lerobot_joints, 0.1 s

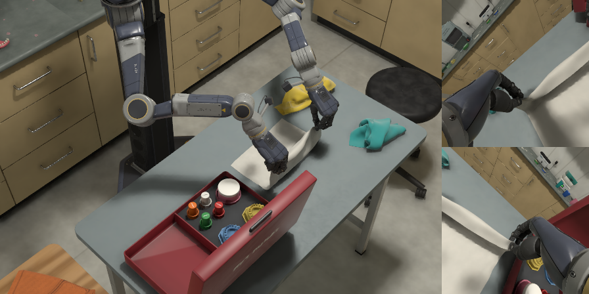R joints 31 53 -74 74 30 -61 36, 618 -128 909, 0 0 -100, 99 11 0, 0, tips 17 44 122, 24 57 125, 6 54 124, -10 43 56, -22 42 51. L joints 29 55 -77 73 30 -61 40, 617 111 908, 0 0 -100, -99 10 0, 0, tips 15 -38 125, 26 -47 125, 8 -50 126, -10 -43 56, -22 -42 51. Torso joints 654. Base. Camera 1310 -1147 2353, -45 50 -74, 74 67 0
{"right_j1.pos": 30.7, "right_j2.pos": 53.2, "right_j3.pos": -74.1, "right_j4.pos": 74.1, "right_j5.pos": 29.8, "right_j6.pos": -61.4, "right_j7.pos": 35.8, "right_grip.pos": 0, "right_thumb_x.pos": 17.5, "right_thumb_y.pos": 43.7, "right_thumb_z.pos": 121.9, "right_index_x.pos": 24.1, "right_index_y.pos": 56.7, "right_index_z.pos": 124.7, "right_middle_x.pos": 6.1, "right_middle_y.pos": 54.3, "right_middle_z.pos": 124.2, "right_ring_x.pos": -10.1, "right_ring_y.pos": 42.9, "right_ring_z.pos": 56.0, "right_little_x.pos": -21.9, "right_little_y.pos": 42.0, "right_little_z.pos": 51.2, "left_j1.pos": 28.5, "left_j2.pos": 55.3, "left_j3.pos": -76.8, "left_j4.pos": 73.4, "left_j5.pos": 30.1, "left_j6.pos": -61.4, "left_j7.pos": 40.3, "left_grip.pos": 0, "left_thumb_x.pos": 14.6, "left_thumb_y.pos": -37.9, "left_thumb_z.pos": 125.1, "left_index_x.pos": 25.5, "left_index_y.pos": -47.1, "left_index_z.pos": 124.6, "left_middle_x.pos": 8.3, "left_middle_y.pos": -49.8, "left_middle_z.pos": 126.0, "left_ring_x.pos": -10.4, "left_ring_y.pos": -43.3, "left_ring_z.pos": 56.1, "left_little_x.pos": -21.7, "left_little_y.pos": -41.6, "left_little_z.pos": 50.6, "t1.pos": 654.5, "forward.pos": 0.0, "left.pos": 0.0, "turn_left.pos": 0.0}

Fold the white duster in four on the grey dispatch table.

{"right_j1.pos": 30.8, "right_j2.pos": 53.1, "right_j3.pos": -74.1, "right_j4.pos": 74.0, "right_j5.pos": 29.6, "right_j6.pos": -61.2, "right_j7.pos": 35.8, "right_grip.pos": 0, "right_thumb_x.pos": 17.3, "right_thumb_y.pos": 57.5, "right_thumb_z.pos": 115.9, "right_index_x.pos": 22.2, "right_index_y.pos": 49.2, "right_index_z.pos": 121.9, "right_middle_x.pos": 5.8, "right_middle_y.pos": 46.8, "right_middle_z.pos": 120.4, "right_ring_x.pos": -10.0, "right_ring_y.pos": 43.0, "right_ring_z.pos": 55.9, "right_little_x.pos": -21.3, "right_little_y.pos": 41.2, "right_little_z.pos": 52.0, "left_j1.pos": 28.5, "left_j2.pos": 55.2, "left_j3.pos": -76.8, "left_j4.pos": 73.4, "left_j5.pos": 30.0, "left_j6.pos": -61.3, "left_j7.pos": 40.3, "left_grip.pos": 0, "left_thumb_x.pos": 17.5, "left_thumb_y.pos": -61.8, "left_thumb_z.pos": 115.6, "left_index_x.pos": 20.4, "left_index_y.pos": -37.1, "left_index_z.pos": 120.0, "left_middle_x.pos": 4.7, "left_middle_y.pos": -37.7, "left_middle_z.pos": 119.6, "left_ring_x.pos": -10.6, "left_ring_y.pos": -43.6, "left_ring_z.pos": 56.0, "left_little_x.pos": -21.3, "left_little_y.pos": -41.6, "left_little_z.pos": 50.6, "t1.pos": 654.4, "forward.pos": 0.0, "left.pos": 0.1, "turn_left.pos": 0.0}
